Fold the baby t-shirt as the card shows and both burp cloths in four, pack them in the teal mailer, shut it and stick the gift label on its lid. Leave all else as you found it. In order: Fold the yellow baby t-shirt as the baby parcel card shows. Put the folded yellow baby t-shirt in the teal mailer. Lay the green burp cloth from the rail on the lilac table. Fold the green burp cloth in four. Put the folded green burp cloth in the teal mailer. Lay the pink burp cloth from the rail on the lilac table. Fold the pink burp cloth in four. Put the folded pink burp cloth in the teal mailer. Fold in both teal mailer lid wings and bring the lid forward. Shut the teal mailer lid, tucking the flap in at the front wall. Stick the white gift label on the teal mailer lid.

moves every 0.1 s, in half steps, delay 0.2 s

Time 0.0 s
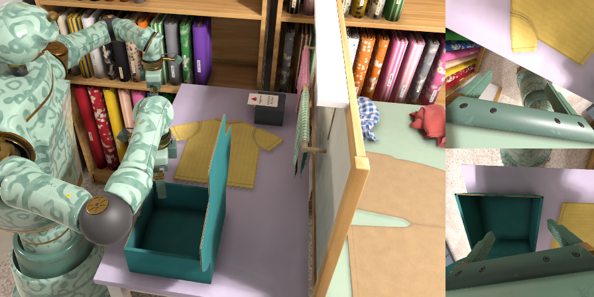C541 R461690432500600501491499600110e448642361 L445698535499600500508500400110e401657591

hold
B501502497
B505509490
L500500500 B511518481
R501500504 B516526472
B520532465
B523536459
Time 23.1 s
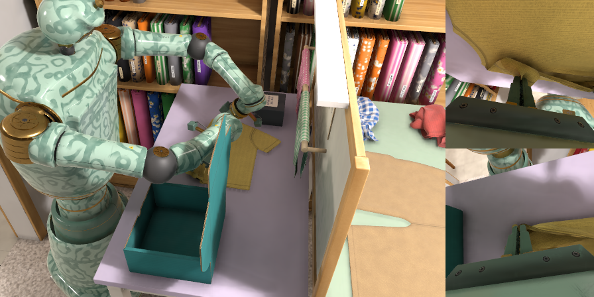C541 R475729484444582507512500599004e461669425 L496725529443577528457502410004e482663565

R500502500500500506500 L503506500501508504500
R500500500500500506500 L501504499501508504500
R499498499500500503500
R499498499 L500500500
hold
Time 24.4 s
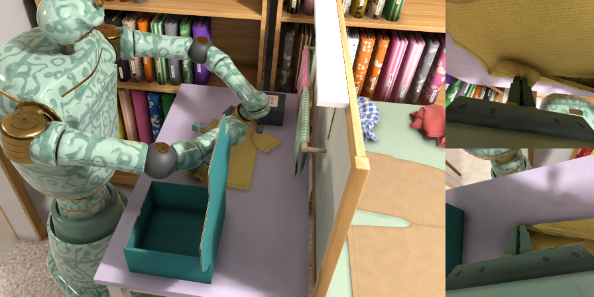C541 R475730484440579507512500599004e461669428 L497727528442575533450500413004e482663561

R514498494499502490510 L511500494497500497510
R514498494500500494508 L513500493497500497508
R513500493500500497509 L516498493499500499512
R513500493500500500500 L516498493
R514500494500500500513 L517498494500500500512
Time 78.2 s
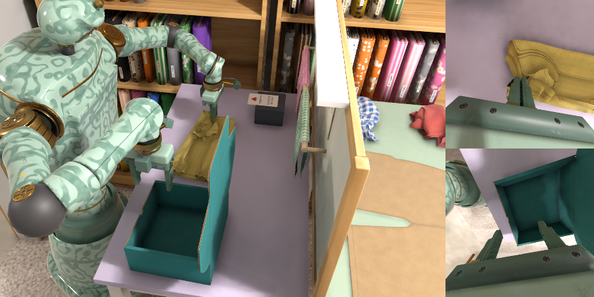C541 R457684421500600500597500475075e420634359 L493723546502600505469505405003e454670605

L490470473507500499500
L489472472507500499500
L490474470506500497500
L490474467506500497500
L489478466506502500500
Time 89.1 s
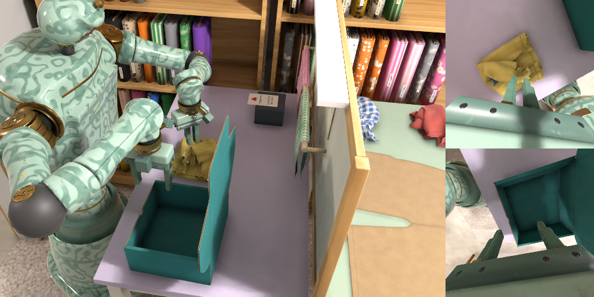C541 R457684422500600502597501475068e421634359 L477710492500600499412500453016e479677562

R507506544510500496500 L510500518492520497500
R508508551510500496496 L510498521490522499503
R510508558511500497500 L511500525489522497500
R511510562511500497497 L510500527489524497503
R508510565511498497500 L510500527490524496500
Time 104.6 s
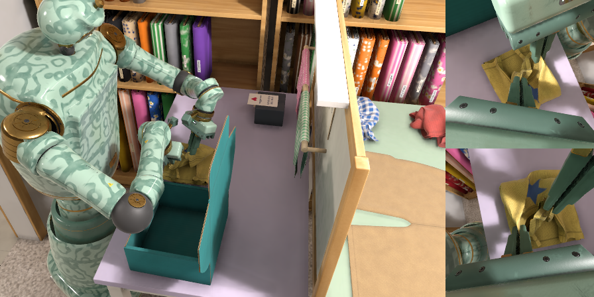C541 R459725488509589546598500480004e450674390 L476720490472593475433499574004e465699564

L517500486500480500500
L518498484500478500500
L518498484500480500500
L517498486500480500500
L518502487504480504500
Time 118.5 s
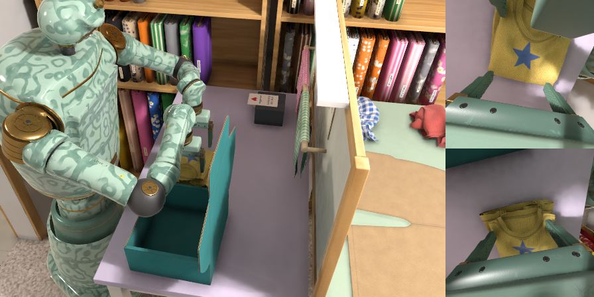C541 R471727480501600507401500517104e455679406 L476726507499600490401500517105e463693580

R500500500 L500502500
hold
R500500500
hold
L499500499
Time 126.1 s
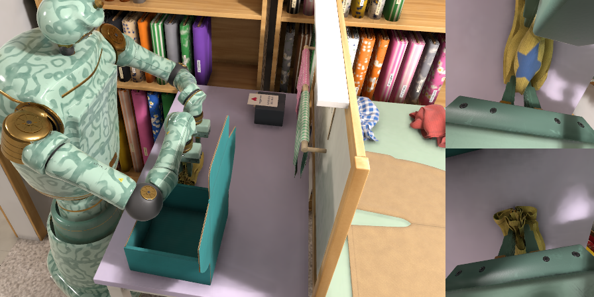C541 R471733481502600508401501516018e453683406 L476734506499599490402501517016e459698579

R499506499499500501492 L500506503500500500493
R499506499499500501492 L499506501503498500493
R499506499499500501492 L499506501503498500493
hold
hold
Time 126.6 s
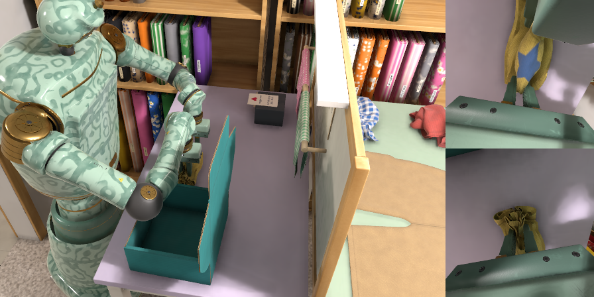C541 R471733481502600507401500517016e453682406 L476734506499599490401501517013e459698579

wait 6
R499502499 L501502501
R499496499 L501496501
R499486499 L500486500
R500476497 L500476500
R501466499 L500466500
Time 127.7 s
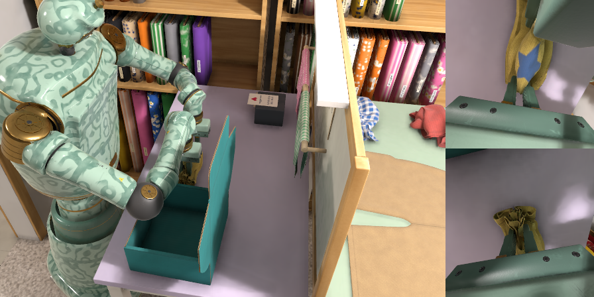C541 R471732481501600507401500517015e454682406 L476733506499599490401500517013e460697579

R501460499 L500460500
R501456499 L500456497
R500456497 L500456497
R500456497 L500456497
R500458497 L500458497e517472497
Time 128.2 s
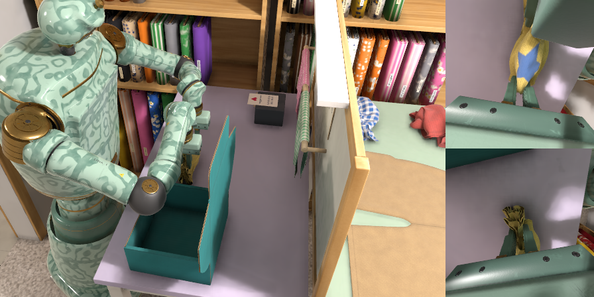C541 R471722480501600507401500516015e456676406 L476723505499600490401500517013e466689579

R501458496 L501458496e517474494
R501458493 L501458493
R501456490 L501456490
R501454487 L501452487
R501452484 L501452484
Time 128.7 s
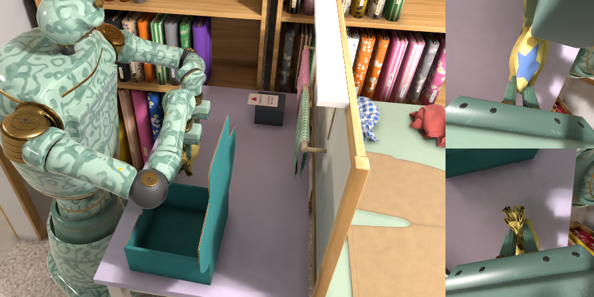C541 R472711478501600507401500516015e458669405 L477712504499600490401500517013e472681577

R503454480 L500452480
R503456477 L501456479
R503462477 L501462476
R501470476 L503470475
R501478473 L501478473e513490470
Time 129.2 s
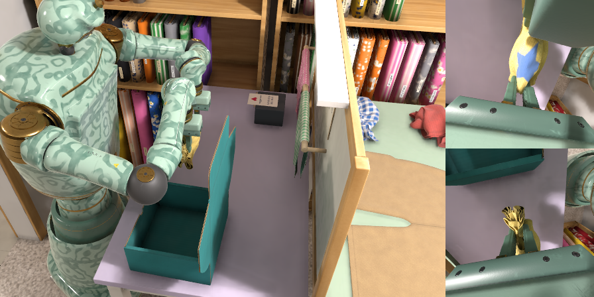C541 R472699473501600507401500516015e458661400 L477700499499600491401500516013e478670572

R501486467 L501486467e511498466
R502490462 L502490462
R500494455 L502492453
R500494446 L500494446
R500494438 L500494438
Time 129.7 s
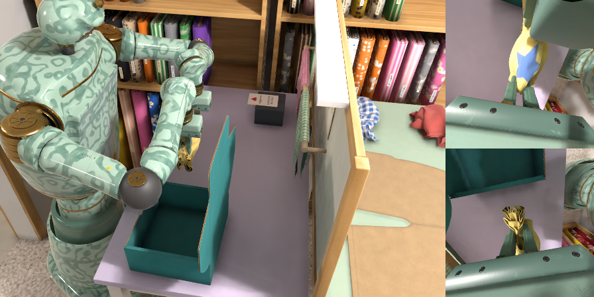C541 R473696464501600507401500516015e455658392 L478697490499600491401500516013e481667563

R500494432500502500500 L499494434497502500500
R499496428 L497496429e504502431
R497496426 L499496428e503504426
R497496426 L499496425e500500424
R497496426 L499496425e496498425
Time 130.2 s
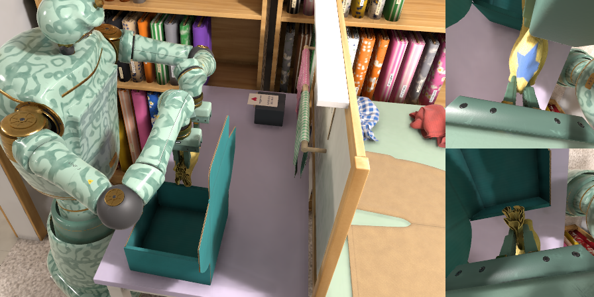C541 R473695447502600507401500517015e446657378 L478696472498599490402500517013e483666546

R499496428 L499496428e492496429
R496498431 L497496432e489498432
R494498438 L497498438e487500439
R496498442 L497500443e486500443
R496500448 L496500448e486500449
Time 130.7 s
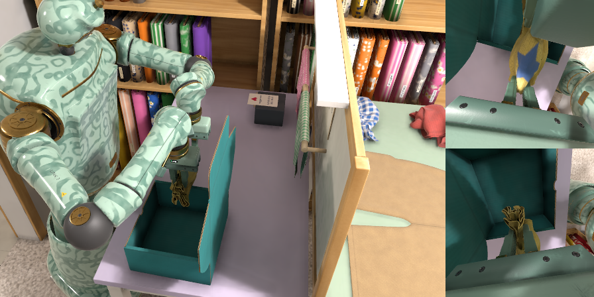C541 R473694429501600507401500517015e433655366 L478695454498600490402500517013e481665528

R496502450 L496502450e483502452
R494506452 L496506450e480504452
R496506450 L496508450e479504453
R494508452 L494508452e479506453
R494508455500500500500 L496508456
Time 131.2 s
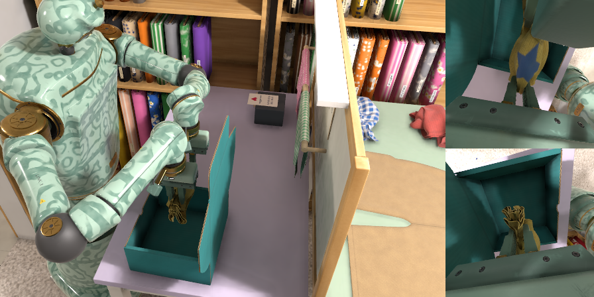C541 R472695415502600507401500517015e423654359 L477696441498600490402500517013e477665515

R496510462 L496510462
R497508466 L496508467
R497506475 L497506477500500500500
R497504486 L499504484
R497502494
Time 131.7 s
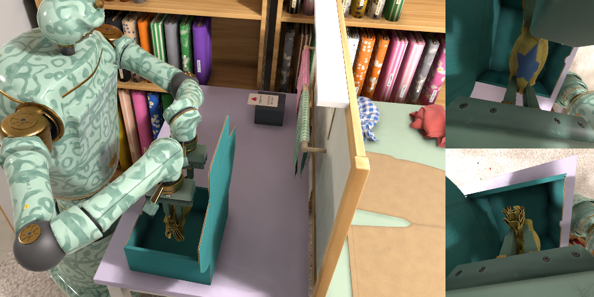C541 R471698405501600507401500517015e416655355 L476698431499599490402500517013e472665506

hold
hold
hold
R500504500 L500506500
R500510500 L500512500
R500518500 L500518500
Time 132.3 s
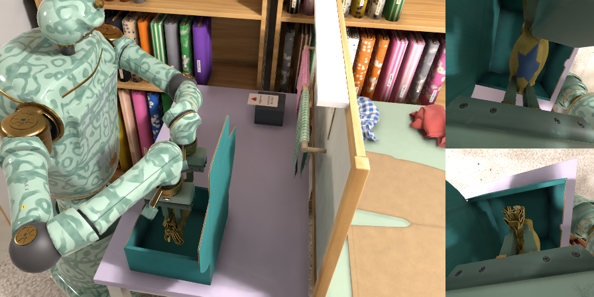C541 R471698405502600507401500517015e415655355 L476699430499599490402500517013e471666505

R500520500 L500520500
R499522499 L499522501
R499522499 L499524501
R499526501 L500524500
R499528501 L500526500
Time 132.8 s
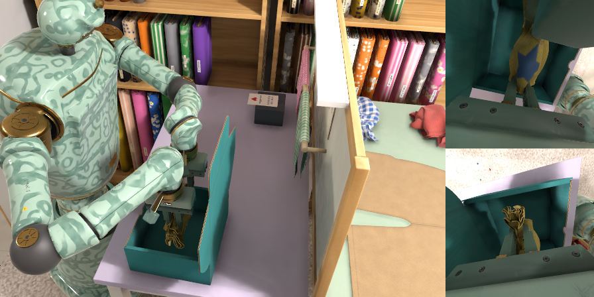C541 R471703404501600507401500517015e414657355 L476704430498599490402500517013e470670505

R500528500 L500528500
R499528499 L500530500
R499530499 L500532500
R499532499 L500530500e489526500
R500530500 L500530500
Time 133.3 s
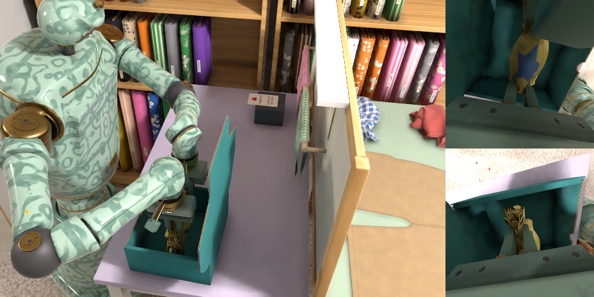C541 R471711404501600507401500517015e414660355 L476712430498599490402500517013e469674505

R500530500 L500530500
R499530499 L500530500
R499530499500500500500 L500530500
R499528499 L499530499
R500528500 L499528501
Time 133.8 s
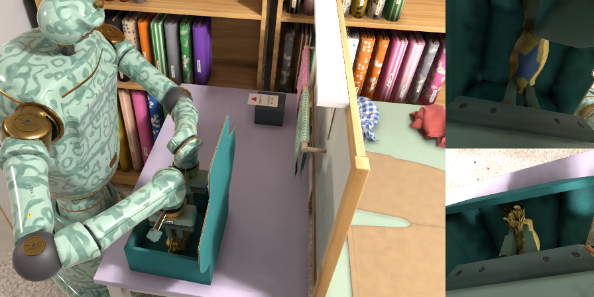C541 R471719404501600507401500517015e413664356 L476720430498599490402500517013e466680505

R500526500 L499526501
R497524500 L500524500
R499522499 L500522500
R499520499 L500520500
R500518500 L500518500
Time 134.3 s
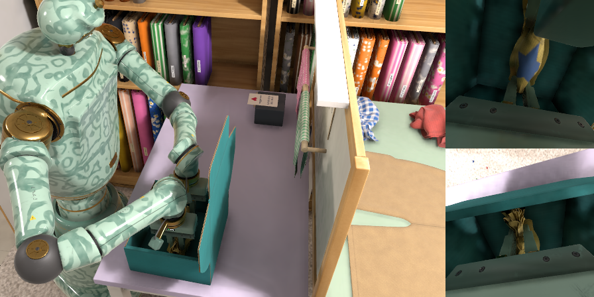C541 R471726404501600507401500517015e413667356 L476727429498599490402500518013e464683505

R500514500 L500516500
R500508500
L499502501500498500500
R499500501 L499500501
hold
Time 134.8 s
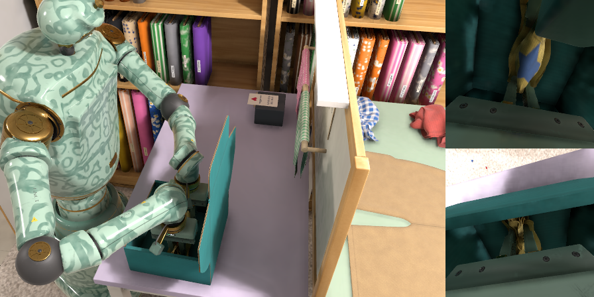C541 R471730404501600507401500517015e413668356 L476731429498599490402500517013e464685506

hold
hold
R500502500 L500502500
hold
hold
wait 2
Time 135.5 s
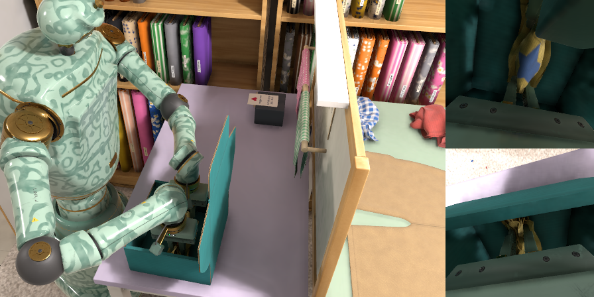C541 R471730404501600507401500517015e413668356 L476731429498599490401500517013e463685505

L499502501
R500502500
hold
hold
L500502500
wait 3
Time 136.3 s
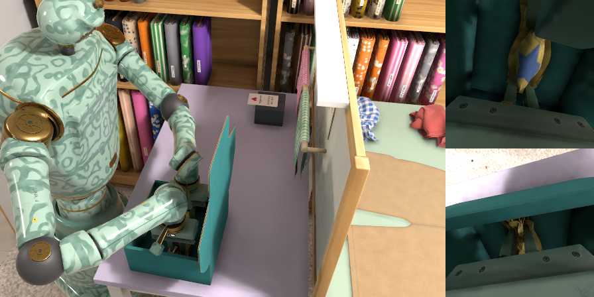C541 R471730404501600507401500517015e413668357 L476732429498599490401500517013e463685505

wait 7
R499502499 L500502500
hold
R499502501
L500502503
R500502500
L500504500
L500502500
hold
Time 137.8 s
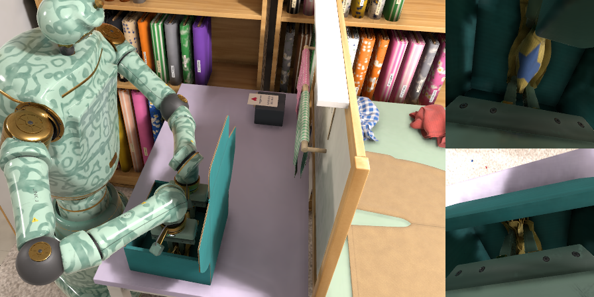C541 R471731404501600507401500517015e413668357 L476732429498599490401500517013e463685506

R500504500 L501502501
hold
hold
L500502500
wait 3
L499504501
hold
L501502501
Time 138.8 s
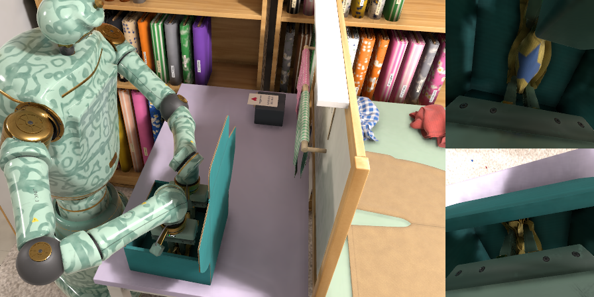C541 R471731404502600507401500517015e413669357 L476732429498599490401500517013e463685505

L501502501501500499504
hold
R497504500500500500506 L500502500500500500506
hold
R500502500500500500508 L500504500500500500508
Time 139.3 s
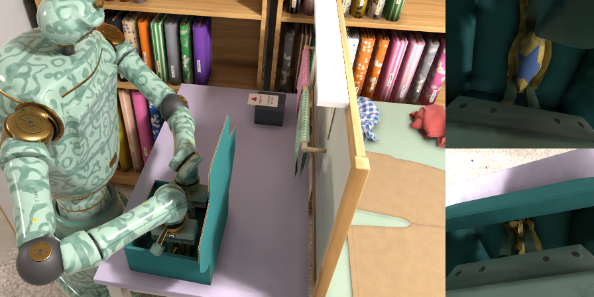C541 R471731404502600507401500517015e413669357 L476732429499599490401501517014e463685505

hold
R499500499499500501510 L500502500501500499510
R499498499499500501503 L500500500500500500504
R500498500500500500490 L500500500500500500500
R499500501500500500505 L499502501500500500506
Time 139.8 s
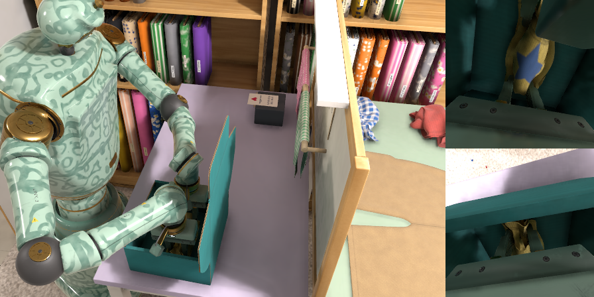C541 R471731404501600507401500517028e413669357 L476733429499599490401501517025e463685505

R499502501
hold
R500502500500500500506 L500502500500500500507
hold
R500502500500500500507 L500502500500500500506
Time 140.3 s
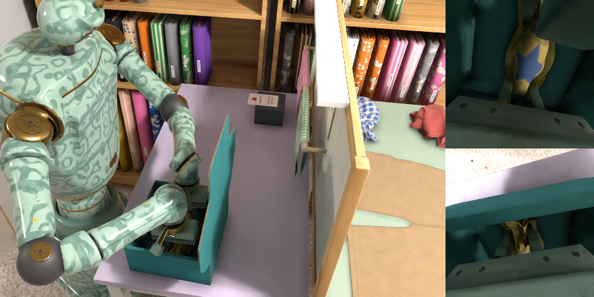C541 R471731404501600507401500517034e413669357 L476733429499599490401500517033e463685506

hold
R499502501500500500506 L499502501500500500507
hold
R500502500500500500506 L499502501500500500507
hold
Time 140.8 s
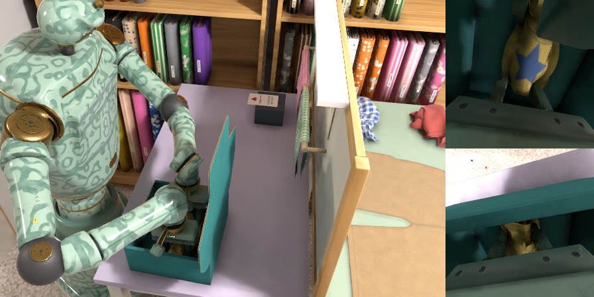C541 R471732404501600507401500517047e413669357 L476733429499599490401500517045e463686506

R500500500500500500507 L500502500500500500506
R499500501
R499502501500500500506 L499502499501500499507
hold
R500502500500500500506 L497502500500500500507
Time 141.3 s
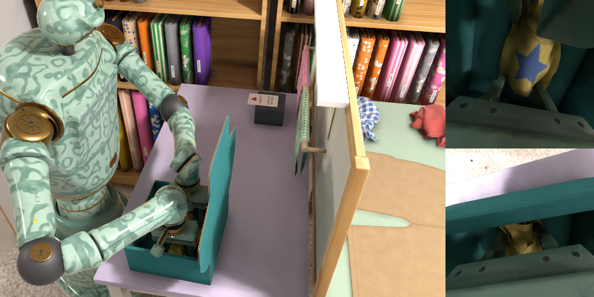C541 R471732404501600507401500517066e413669357 L476733429498599490401500517064e463686505

L499502501
R500502500500500500507 L499502501500500500507
hold
R499502501500500500506 L499502499500500500507
hold
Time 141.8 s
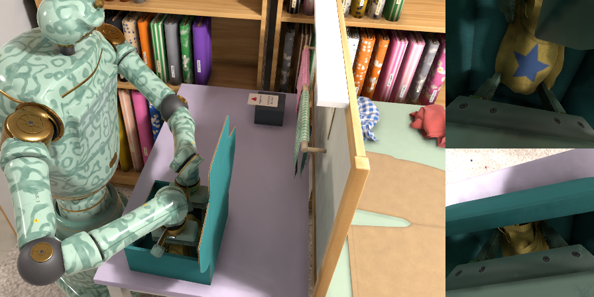C541 R471733404501600507401500517078e413669357 L476733429498599490401500517077e463686505

R499500501500500500506 L499502501501500499507
R500502500
R500502500500500500507 L499502501500500500507
L500504500
R500500500500500500506 L500502500500500500506
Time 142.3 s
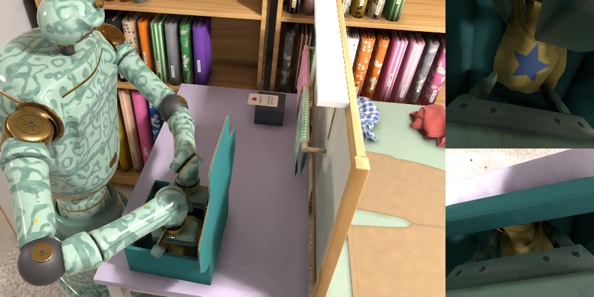C541 R471733404501600507401500517097e413670357 L476734429499600490401500517097e463686505

R499502499
R497502500499500499507 L497502500500500497507
hold
hold
R500502500
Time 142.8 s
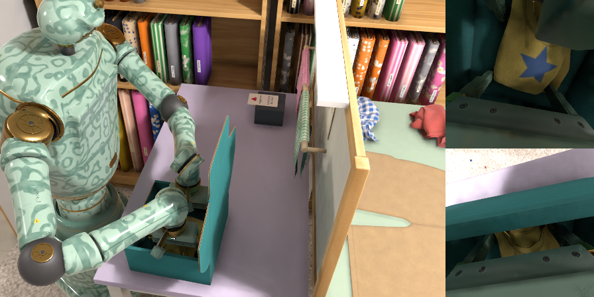C541 R471734404501600507401500517110e413670357 L476734429499599490401500517109e463686505

hold
hold
hold
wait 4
R500496500 L500498500
R500490500 L500492500
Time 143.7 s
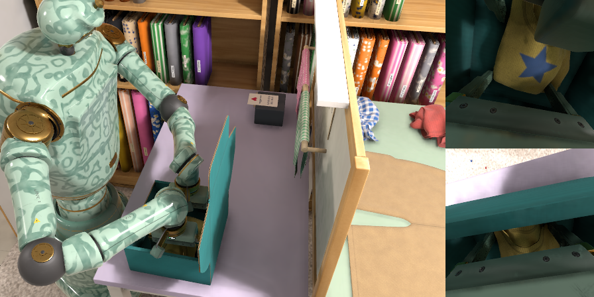C541 R471734404501600507401500517110e413670357 L476734429498599490401500517109e463686505

R500480500 L497480500
R500470500 L497470500
R500464500 L500464500
R500462503 L500462500
R499462501 L499460501
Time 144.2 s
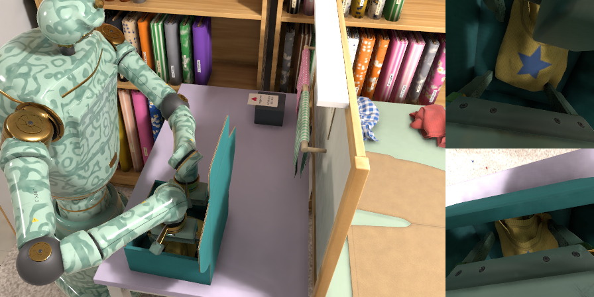C541 R471728404502600507401501517110e413668356 L476728429499599490401501517110e464683505

R500462500 L499462501
R499462501 L499462501
R497462503 L497462503
R496460504 L494460506
R497456506 L494458508
